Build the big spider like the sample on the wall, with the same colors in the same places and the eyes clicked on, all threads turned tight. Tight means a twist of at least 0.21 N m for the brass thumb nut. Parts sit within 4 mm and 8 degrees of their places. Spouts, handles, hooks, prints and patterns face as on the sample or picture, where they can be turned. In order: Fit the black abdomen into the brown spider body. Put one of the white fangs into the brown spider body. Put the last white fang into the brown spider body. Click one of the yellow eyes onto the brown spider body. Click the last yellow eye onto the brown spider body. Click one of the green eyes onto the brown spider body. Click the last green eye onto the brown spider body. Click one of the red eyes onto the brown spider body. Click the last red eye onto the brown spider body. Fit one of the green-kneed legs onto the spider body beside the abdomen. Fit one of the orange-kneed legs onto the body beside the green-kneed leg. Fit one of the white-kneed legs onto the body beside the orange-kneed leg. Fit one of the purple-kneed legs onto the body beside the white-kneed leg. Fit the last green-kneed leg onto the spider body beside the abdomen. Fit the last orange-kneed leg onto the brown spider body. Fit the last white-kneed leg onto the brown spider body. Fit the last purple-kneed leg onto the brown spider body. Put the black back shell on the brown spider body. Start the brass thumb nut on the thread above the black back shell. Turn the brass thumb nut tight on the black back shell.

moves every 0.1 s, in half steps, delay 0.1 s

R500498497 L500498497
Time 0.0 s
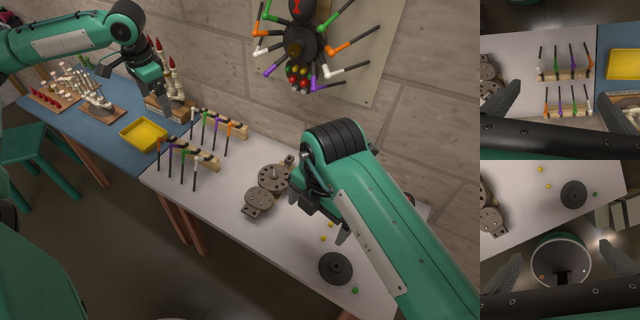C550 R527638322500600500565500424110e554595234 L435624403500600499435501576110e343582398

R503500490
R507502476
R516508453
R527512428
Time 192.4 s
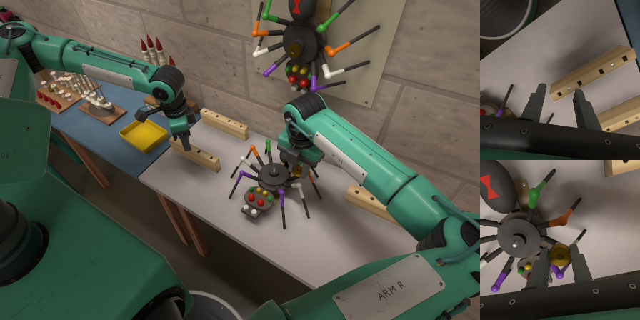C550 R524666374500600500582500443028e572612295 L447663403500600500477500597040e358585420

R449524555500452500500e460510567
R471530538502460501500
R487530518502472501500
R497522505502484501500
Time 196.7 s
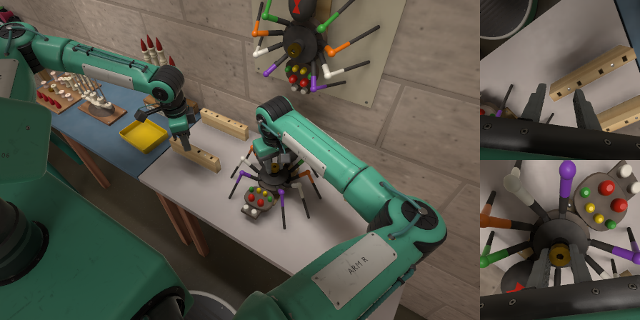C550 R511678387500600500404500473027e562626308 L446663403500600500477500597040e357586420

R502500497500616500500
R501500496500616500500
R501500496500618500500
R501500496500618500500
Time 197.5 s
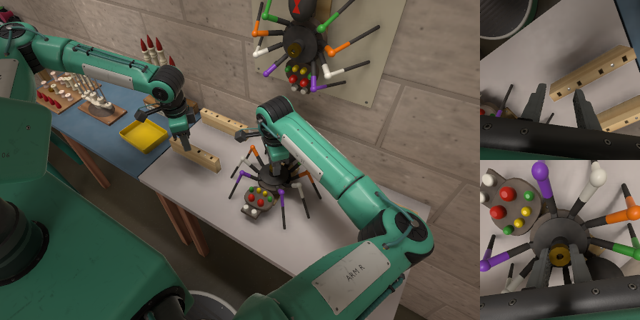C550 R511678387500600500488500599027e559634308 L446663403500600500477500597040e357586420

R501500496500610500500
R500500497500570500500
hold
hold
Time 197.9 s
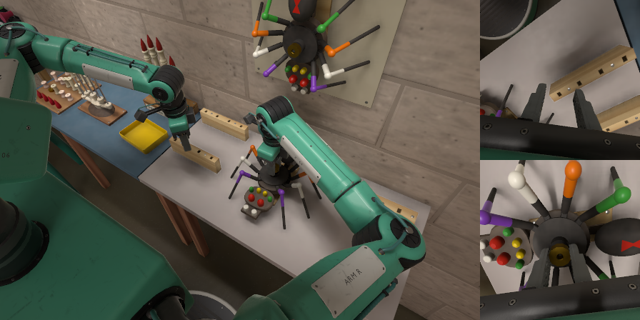C550 R511678387500600499557500582027e558638308 L446663403500600500477500597040e357586420

hold
R502500497500500500512
hold
R500500497
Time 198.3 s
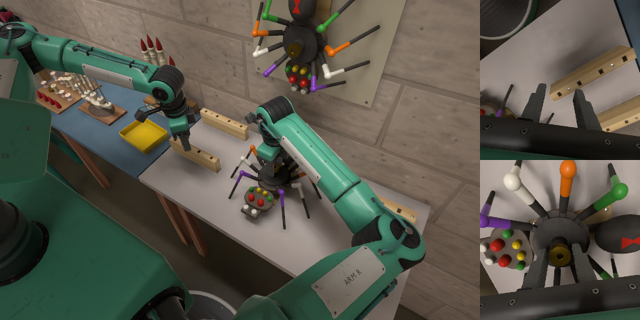C550 R512678387500600499558500581039e558638308 L446663403500600500477500597040e357586420

hold
R498498499500474500500
R500498497500428500500
R501498498500394500500
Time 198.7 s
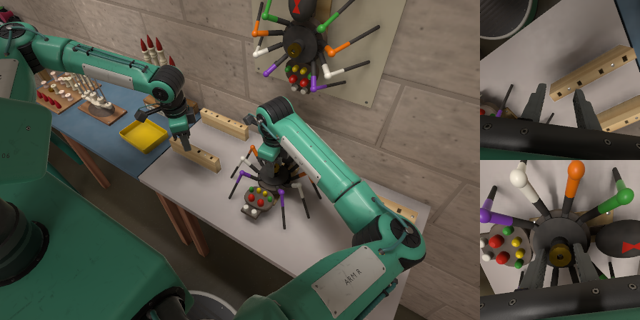C550 R511678387500600499546501589039e558638308 L446663403500600500477500597040e357586420

R501498498500384500500
R501496498500380500500
R500498497501380498500
R500498497500382500500
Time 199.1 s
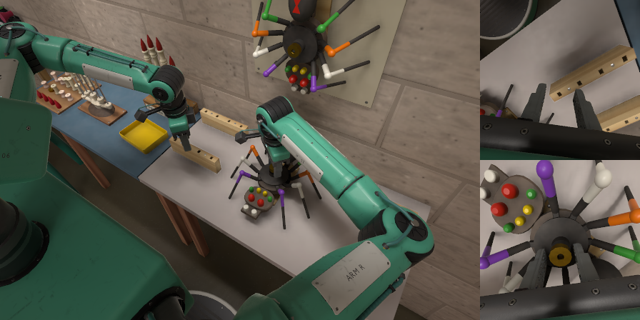C550 R512678387501600499463501593039e560633308 L446663403500600500477500597040e357586420

R500498497500382500500
R500498500500382500500
R498498499500380500500
R500498497500380500500
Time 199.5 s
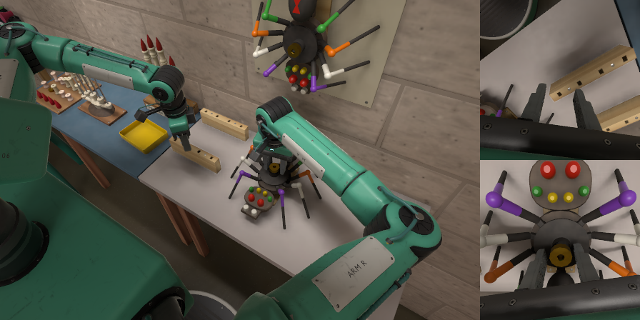C550 R512678387501600500405501531039e561629308 L446663403500600500477500597040e357586420

R500496497500380500500
R500498497500382500500
R500498497500382500500
R501498498500380500500
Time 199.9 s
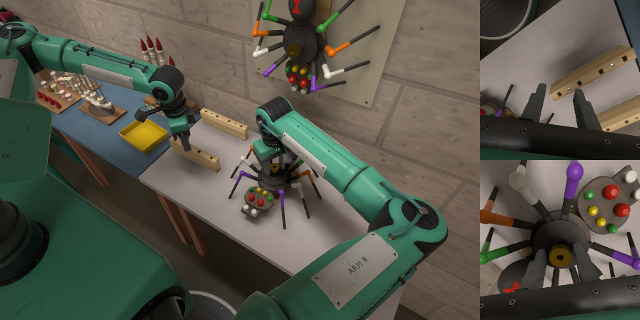C550 R511678387501600501415501447039e562625308 L446663403500600500477500597040e357586420

R501498498500380500500
R500498497500382500500
R500498497500382500500
R500498497500382500500
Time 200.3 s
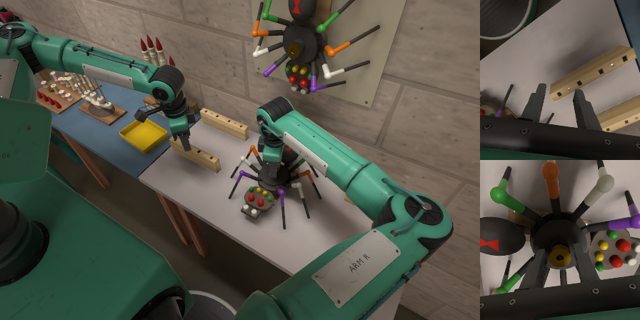C550 R511678387500600501486501401039e563622308 L446663403500600500477500597040e357586420

R500498497500380500500
R498498499500380500500
R501498498498382499500
R500498497498382499500
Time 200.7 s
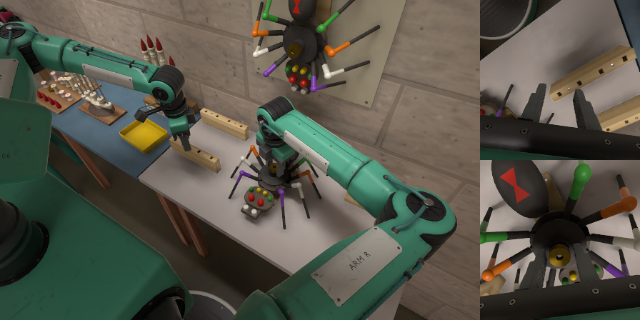C550 R511678387499600500568501426039e563619309 L446663403500600500477500597040e357586420

R500498497500380500500
R500498497500380500500
R501498498500382500500
R501498498500406500500
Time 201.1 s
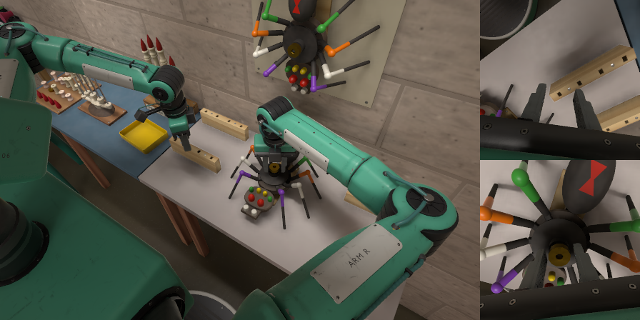C550 R511678387500600500600500505039e563617309 L446663403500600500477500597040e357586420

R500498497500454500500
hold
hold
hold
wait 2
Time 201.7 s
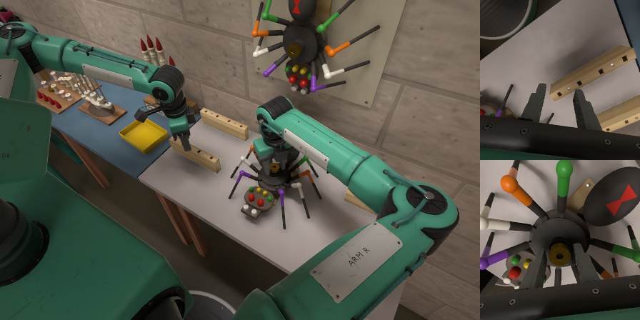C550 R511678387500600499594500535039e563616309 L446663403500600500477500597040e357586420

R501500498
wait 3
R500498497500498500461
hold
hold
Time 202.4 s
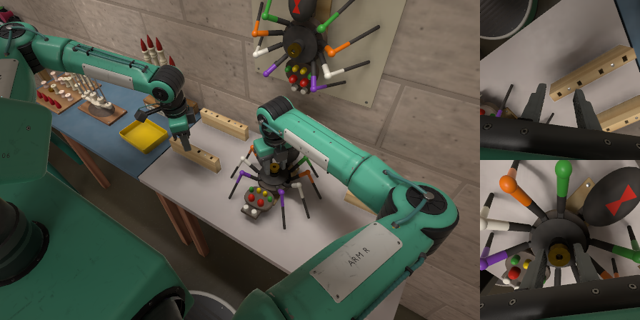C550 R512678387500600499593500536036e563616309 L446663403500600500477500597040e357586420

hold
R501498498501528498500
R501498498501574498500
R501498498502608501500
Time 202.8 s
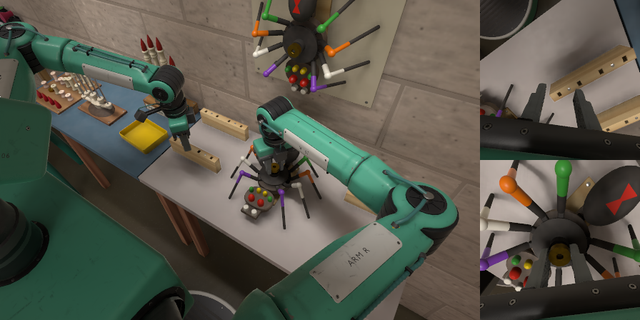C550 R511678387500600499596500529029e563616309 L446663403500600500477500597040e357586420

R501498498502618501500
R501498498500618500500
R504498498500618500500
R504498498500620500500
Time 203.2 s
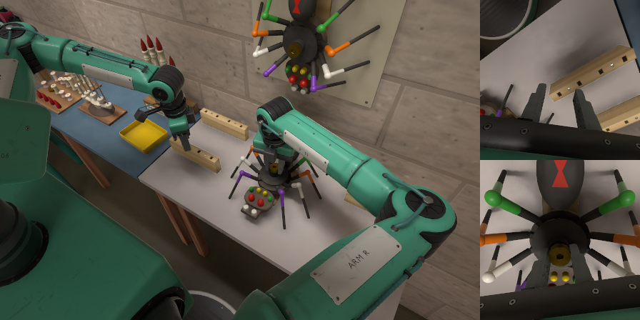C550 R511678387500600500587500450029e563619309 L446663403500600500477500597040e357586420

R504498498500620500500
R504498498501620498500
R504498498501620498500
R505498496500620500500
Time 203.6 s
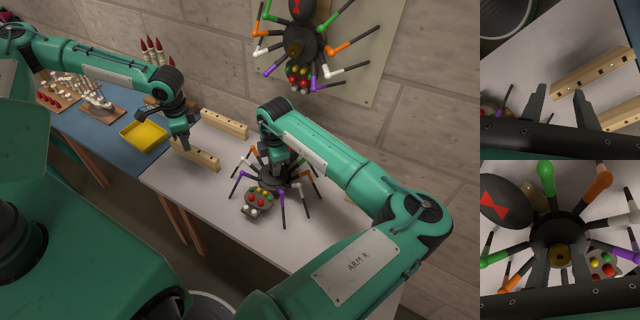C550 R511678387500600500517500401028e562621309 L446663403500600500477500597040e357586420

R505498496500620500500
R505498496501620498500
R502498497501618498500e497510500
R502498497501618498500
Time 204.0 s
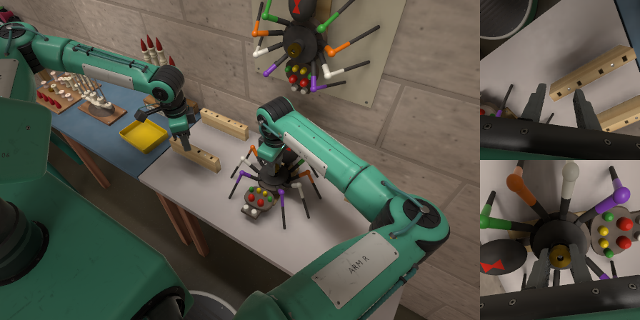C550 R511678387500600500435500424027e562624308 L446663403500600500478500597040e357586420

R502498497501620498500
R502498497501620498500
R502498497501620498500
R504498498501602498500
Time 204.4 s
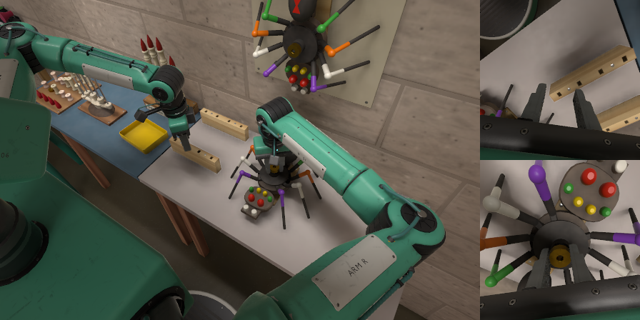C550 R511678387500600500400500502027e561627308 L446663403500600500477500597040e357586420

R504498498501572498500
R504498498501548498500
R504498498501540498500
R504498498501540498500
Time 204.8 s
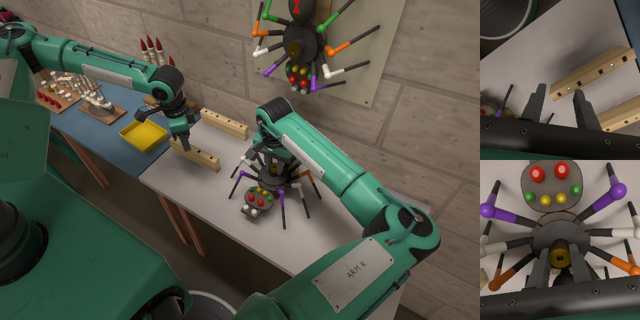C550 R511678387500600500417500556027e561630308 L446663403500600500477500597040e357586420

R504498498501540498500
R504498498500556500500
R504498498500586500500
R505498496501610498500
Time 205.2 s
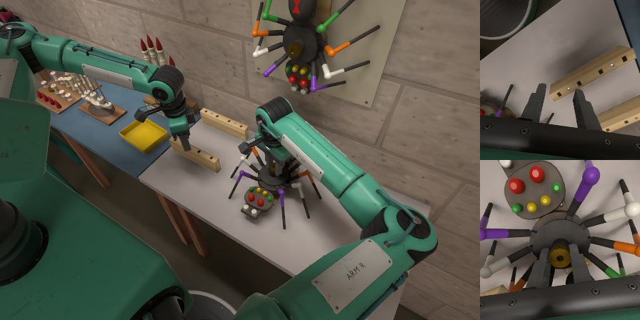C550 R511678387500600500440500580027e560632308 L446663403500600500477500597040e357586420

R505498496500618500500
R505498496500620500500
R505498496500620500500
R503498495500594500500
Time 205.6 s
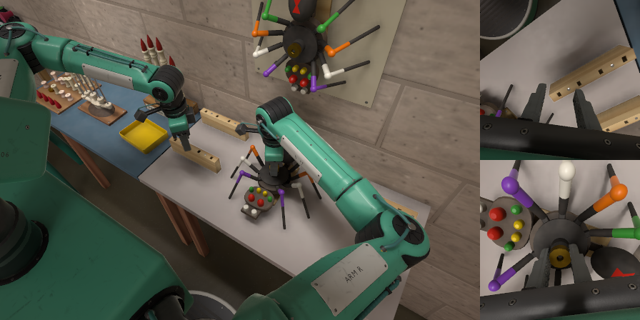C550 R511678387500600500520500598027e559636308 L446663403500600500477500597040e357586420

R503498495500546500500
hold
hold
R501498496
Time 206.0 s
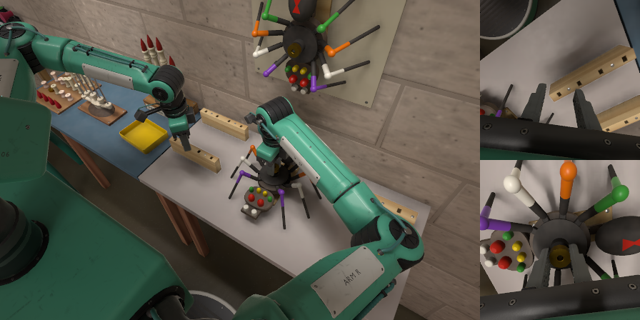C550 R511678387500600500559500581027e558639308 L446663403500600500477500597040e357586420

R501498496500500500500
hold
hold
R500498497500500500500
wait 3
